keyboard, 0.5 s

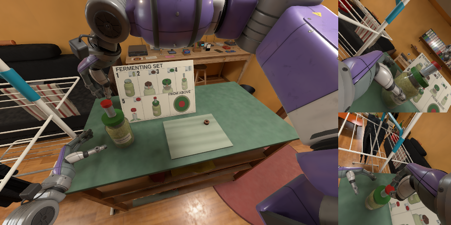R -207 210 296, -1 100 0, -91 -1 40, 14, tips 15 32 124, 23 61 125, 6 61 125, -10 40 66. L -279 372 232, 61 14 78, 79 -1 -61, 93, tips 15 7 125, 21 -101 125, 4 -101 125, -12 -102 122. Base. Head -23 44. Camera 491, 0 70 71, 100 0 0

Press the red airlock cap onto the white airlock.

R> d75 r18 s50 z55 thumb 0 -22 0 index 0 22 0 middle 0 22 0
